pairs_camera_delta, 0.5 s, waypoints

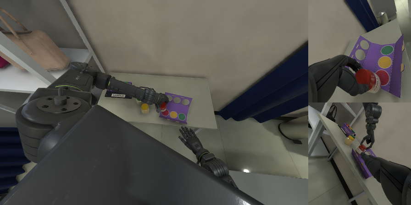R 186 235 615, -8 28 96, -35 -91 23, 25, tips 46 87 62, 22 121 81, 3 129 86, -15 122 82, -33 103 71. L 58 13 717, 0 48 87, -80 53 -29, 37, tips 13 -15 104, 21 -65 105, 5 -65 105, -9 -35 47, -18 -35 43. Base. Head 30 61. Camera 1489, 0 -49 -87

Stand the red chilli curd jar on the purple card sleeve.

R: position x=+0 y=+0 z=+0 grip=+1 thumb thumb_x=+0 thumb_y=-1 thumb_z=+0 index index_x=+0 index_y=+0 index_z=+0 middle middle_x=+0 middle_y=+0 middle_z=+0 ring ring_x=+0 ring_y=+0 ring_z=+0 little little_x=+0 little_y=+0 little_z=+0 | L: position x=+26 y=+23 z=+4 rotation rx=-0.1 ry=+2.5 rz=+4.7 grip=-15 thumb thumb_x=+4 thumb_y=-36 thumb_z=-14 index index_x=-2 index_y=+19 index_z=-5 middle middle_x=+0 middle_y=+19 middle_z=-6 ring ring_x=+0 ring_y=-1 ring_z=+0 little little_x=+0 little_y=+0 little_z=+0
